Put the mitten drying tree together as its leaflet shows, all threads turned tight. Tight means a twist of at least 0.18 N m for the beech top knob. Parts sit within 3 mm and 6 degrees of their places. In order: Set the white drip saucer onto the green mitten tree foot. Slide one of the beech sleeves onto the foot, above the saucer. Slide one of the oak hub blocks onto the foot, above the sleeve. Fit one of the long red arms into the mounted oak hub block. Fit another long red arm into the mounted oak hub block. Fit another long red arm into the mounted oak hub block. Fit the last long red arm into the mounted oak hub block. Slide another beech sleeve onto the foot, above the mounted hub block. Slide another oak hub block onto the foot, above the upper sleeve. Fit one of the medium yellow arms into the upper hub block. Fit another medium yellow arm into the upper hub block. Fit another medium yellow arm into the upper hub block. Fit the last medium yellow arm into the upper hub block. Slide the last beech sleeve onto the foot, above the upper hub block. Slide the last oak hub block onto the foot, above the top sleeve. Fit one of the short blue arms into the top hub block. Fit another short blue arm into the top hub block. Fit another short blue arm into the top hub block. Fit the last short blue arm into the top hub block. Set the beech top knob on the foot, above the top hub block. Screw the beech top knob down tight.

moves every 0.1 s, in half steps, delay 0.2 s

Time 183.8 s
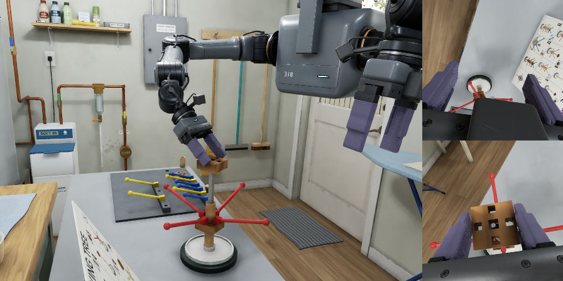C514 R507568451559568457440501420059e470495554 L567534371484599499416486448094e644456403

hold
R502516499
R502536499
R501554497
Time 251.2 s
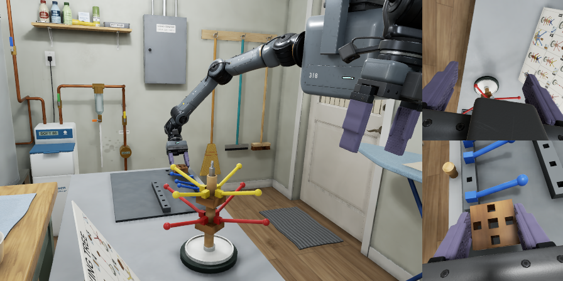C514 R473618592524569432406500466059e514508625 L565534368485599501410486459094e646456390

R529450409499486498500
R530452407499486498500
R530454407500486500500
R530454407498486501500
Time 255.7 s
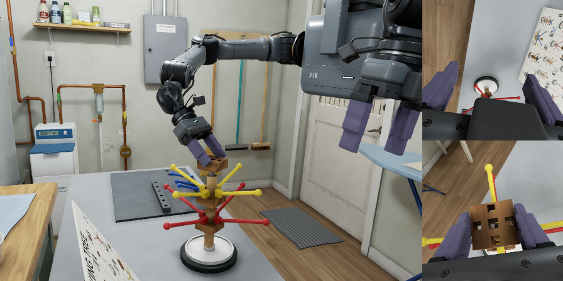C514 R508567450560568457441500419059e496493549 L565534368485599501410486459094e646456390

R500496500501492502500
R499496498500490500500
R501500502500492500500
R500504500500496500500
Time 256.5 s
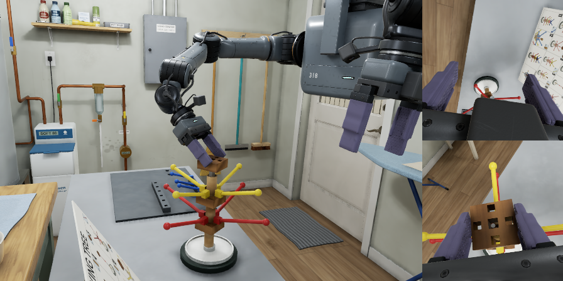C514 R508567451562568461446501416059e497491545 L565534368485599501410486459094e646456390

R500516500
hold
hold
R501506502
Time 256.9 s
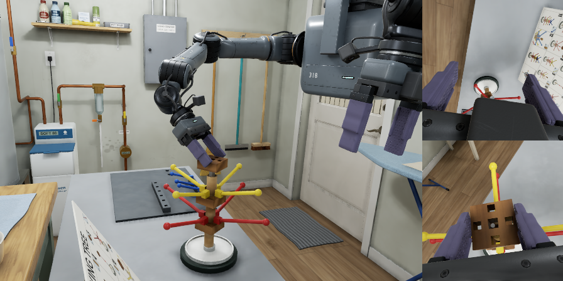C514 R508567450563568461447501415059e497491545 L565534368485599501410486459094e646456390

R501498502
R500496500501504502500
R499496498500508500500
R500498500500508500500
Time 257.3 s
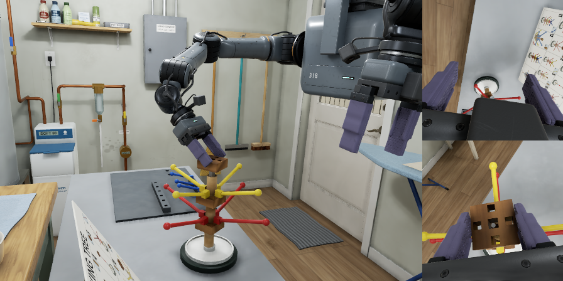C514 R508567451561569461445501416059e497491546 L565534368485599501410486459094e646456390

R500498500500508500500
R499498498500510500500
R500500500500510500500
R498500501500510500500
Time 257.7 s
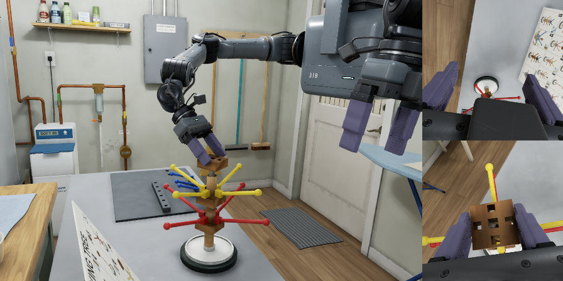C514 R508567450559569457440501420059e496492550 L565534368485599501410486459094e646456390

R499500498499508498500
R499504498
R500506500
R500508500
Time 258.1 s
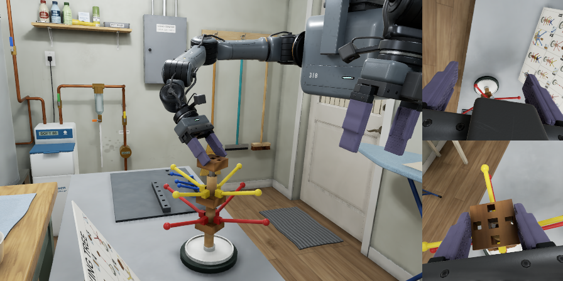C514 R507567450557568453435501424059e495494552 L565534368485599501410486459094e646456390

R500510500
R501512502
R501516502
R501516502501502502500
hold
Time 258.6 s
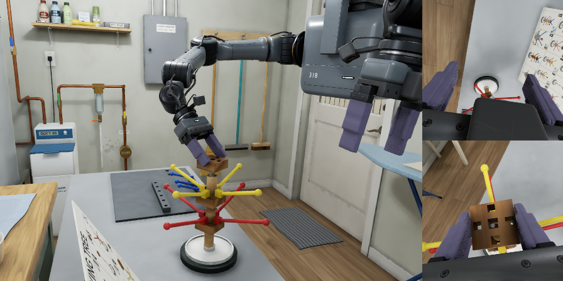C514 R507567450557567453436501423059e495494552 L565534368485599501410486459094e646456390

hold
R501506502
R501498502
R503496501501496502500
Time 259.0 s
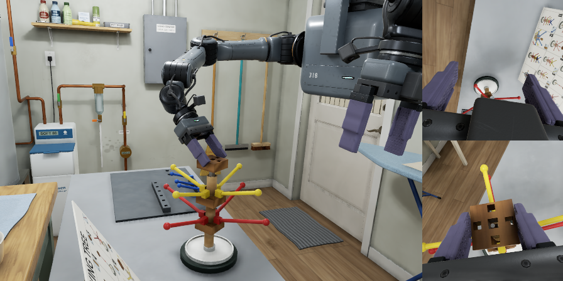C514 R507567450556568453435501424059e495494553 L565534368485599501410486459094e646456390

R502496499500492500500
R501498497500490500500
R502500499500490500500
R500502500
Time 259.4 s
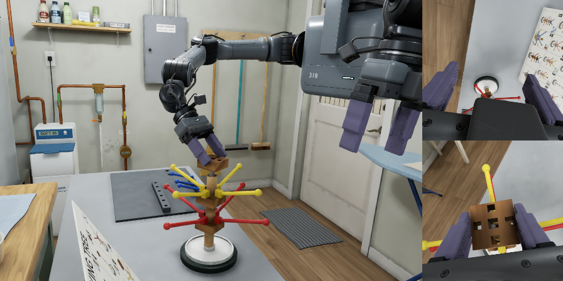C514 R508567450558568456440501420059e496493550 L565534368485599501410486459094e646456390

R500506500
R500508500
R500510500
R500512500
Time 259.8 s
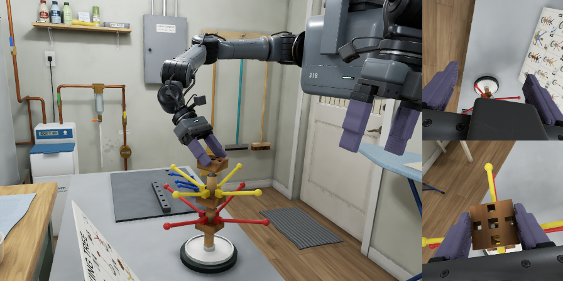C514 R508567450559568457441501419059e496493549 L565534368485599501410486459094e646456390

R502516499
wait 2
R503506501
R501498502
R499496503
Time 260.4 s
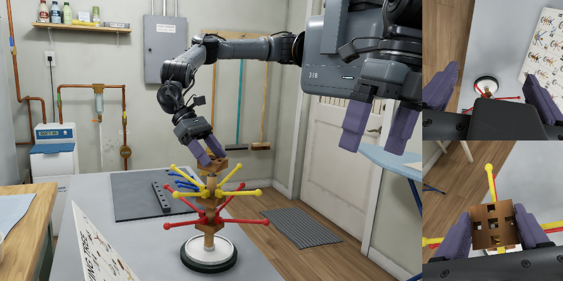C514 R508567450560568457441501419059e496493549 L565534368485599501410486459094e646456390

R496496502
R496500502
R498506501
R500508500
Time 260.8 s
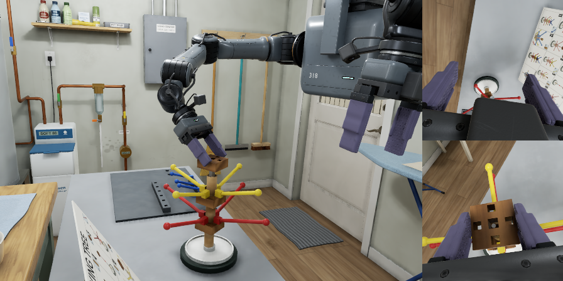C514 R507567451559568457441501419059e496492549 L565534368485599501410486459094e646456390

R500508500
R500508500
R500508500
R500504500
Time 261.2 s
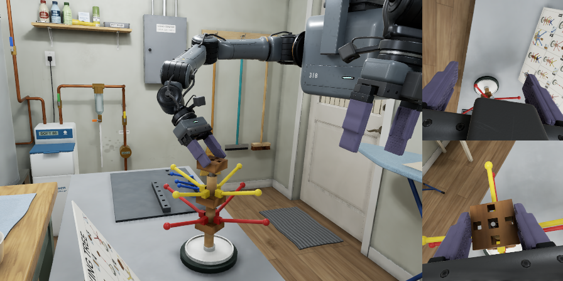C514 R507568451559568457441501419059e496493549 L565534368485599501410486459094e646456390

hold
hold
R500512500
R500520500
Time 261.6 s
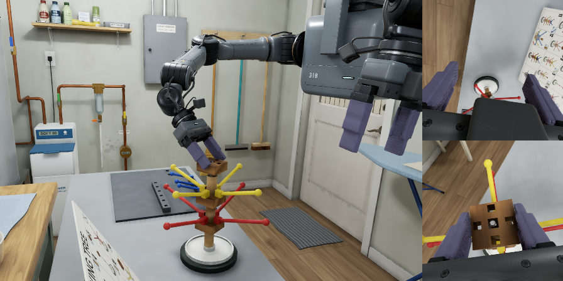C514 R507569451559568457441501419059e496494549 L565534368485599501410486459094e646456390

R499522498
R499516498500500500516
R500510500
hold
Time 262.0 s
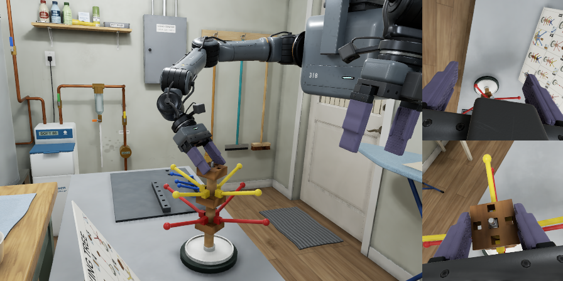C514 R507573451559568457441501419059e497495548 L565534368485599501410486459094e646456390

R500508500
hold
hold
hold
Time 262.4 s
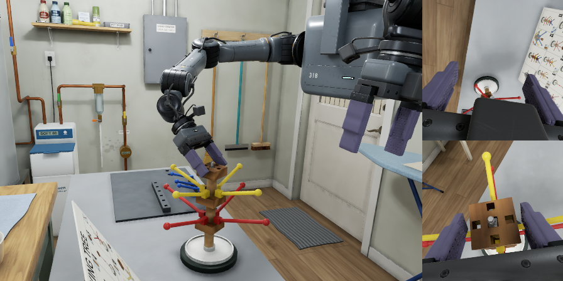C514 R507574451559568457441501419075e497496548 L565534368485599501410486459094e646456390

hold
R488484507
R475468517
R464450527
R460442533503502501500
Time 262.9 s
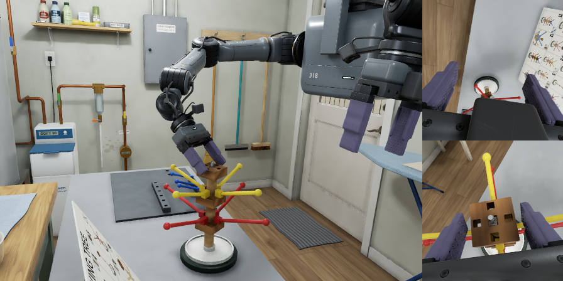C514 R505570452559568457441500419075e496494549 L565534368485599501410486459094e646456390

R464446544504516505500
R474466557508534509460
R488508568517550514460
R498542571522562517460
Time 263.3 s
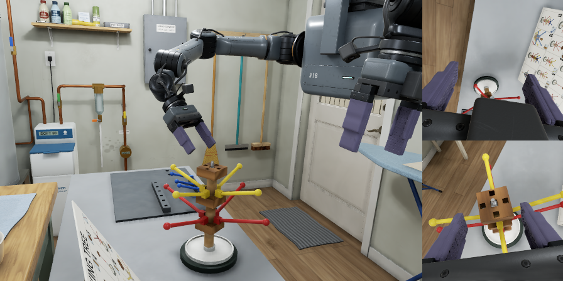C514 R497560462550572452431501428075e493487564 L565534368485599501410486459094e646456390

R506562574523568514461
R504562576524568511500
R505562578527566508500
R508562579528566505500
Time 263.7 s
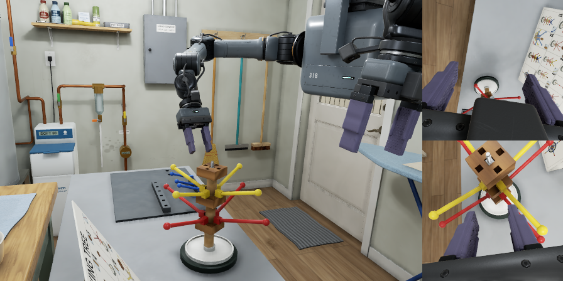C514 R498571479517585450405501470035e494492585 L565534368485599501410486459094e646456390

R509564581529568501500
R511562580528568499500
R511560582528568494500e499510487
R514562583528568490500
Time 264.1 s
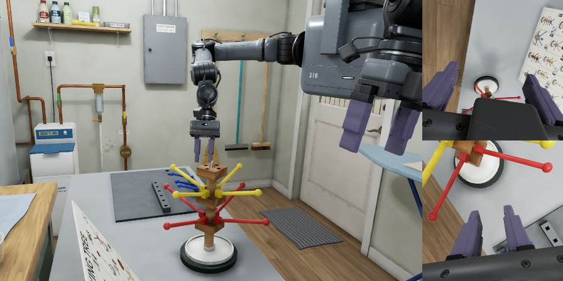C514 R499585496494594467402501521032e495496589 L565534368485599501410486459094e646456390

R516560582525568487500
R519560581523566483500
R519560581522566480500
R520562578519566479500
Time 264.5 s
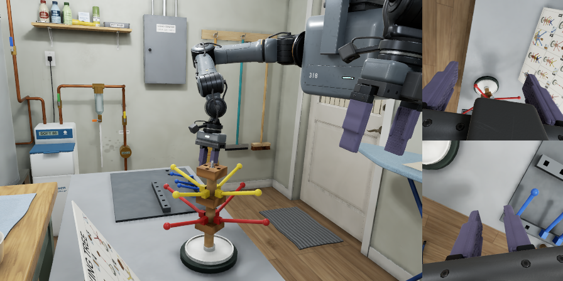C514 R503598515492599490426501567032e495500588 L565534368485599501410486459094e646456390

R519564570515558480500
R517566556510548483500
R511558535506530489500
R504544515502512495500
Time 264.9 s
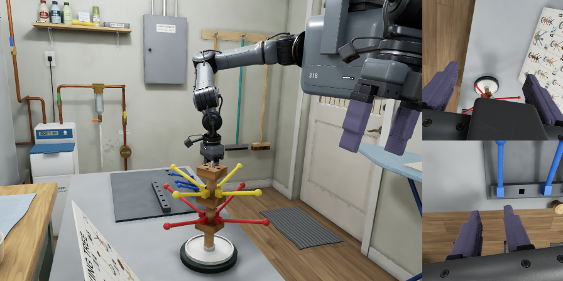C514 R508614531507600502465500594032e497507592 L565534368485599501410486459094e646456390

R501524502
R500508500500500500500
hold
hold
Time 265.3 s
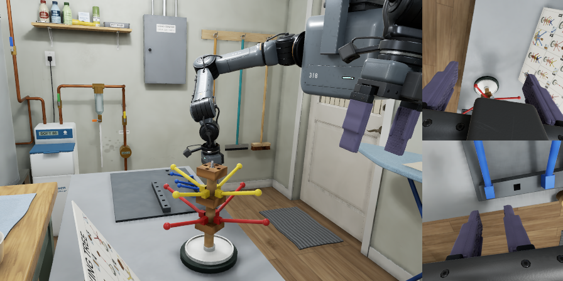C514 R508619532508600503467500594032e498510592 L565534368485599501410486459094e646456390

R485504496
R469512489500502500500e495496483
R455518482
R448522481
R457530486
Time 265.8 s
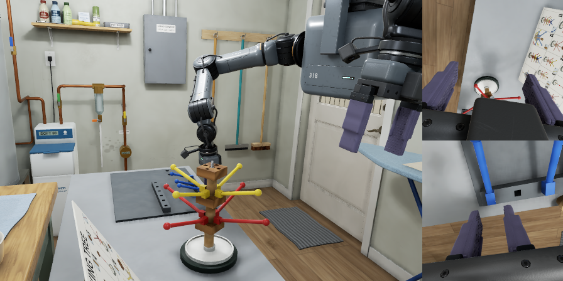C514 R503621530508600503468500595032e497510589 L565534368485599501410486459094e646456390

R472534490
R488534497
R497528499
R501516502
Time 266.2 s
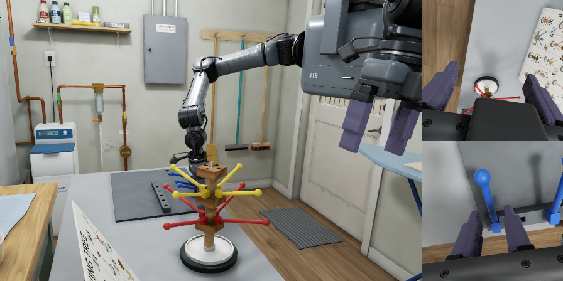C514 R495627527508600503468500595032e497514583 L565534368485599501410486459094e646456390

hold
hold
R502498499500500500468
hold
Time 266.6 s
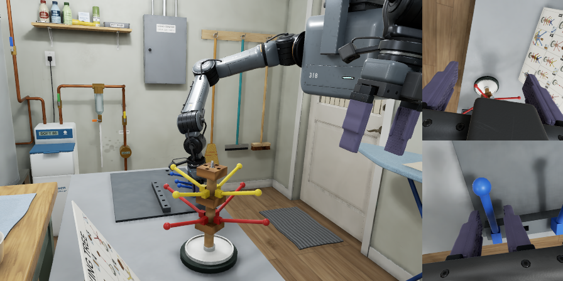C514 R495630527508600503468500595032e498515583 L565534368485599501410486459094e646456390

R500500500
hold
hold
hold
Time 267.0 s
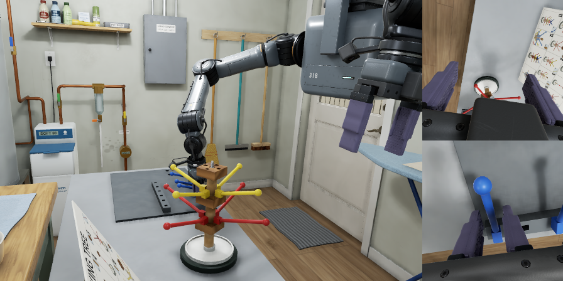C514 R495630527508600503468500595015e498515583 L565534368485599501410486459094e646456390

hold
hold
R500488500
R497476499
R497470499
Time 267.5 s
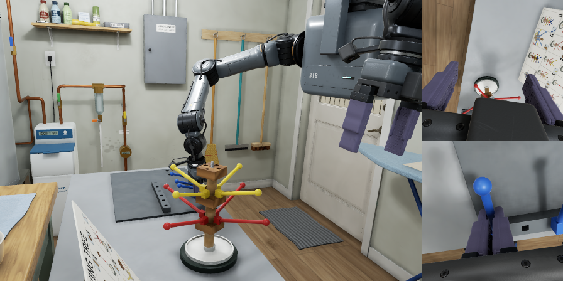C514 R495630527508600503468500595008e498515583 L565534368485599501410486459094e646456390

R497468499
R497458497
R493444494500502500500
R491432473501510502500
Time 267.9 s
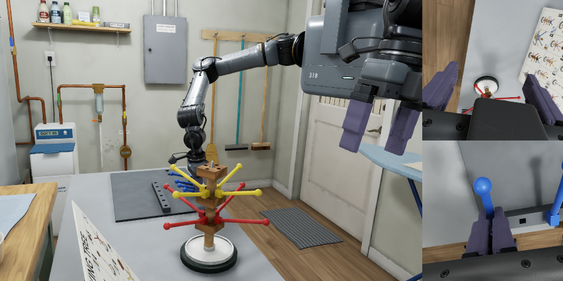C514 R495621527508600502468500595008e497511585 L565534368485599501410486459094e646456390

R488426453501516502500
R486428432501522502500
R483432425501526502500e489472444
R485436419499528503500e490472437
